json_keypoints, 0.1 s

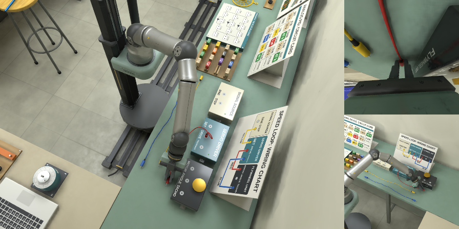R 481 -569 16, 5 -64 -76, 100 8 0, 13. Camera 601 -794 1198, -19 41 -90, 91 42 0
{"arm": {"points": [475.7, -492.1, 107.9, 465.1, -570.5, 16.2, 497.6, -568.0, 16.1]}}

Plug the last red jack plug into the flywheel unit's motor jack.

{"arm": {"points": [475.2, -492.8, 112.5, 471.3, -570.1, 20.2, 491.3, -568.5, 20.3]}}
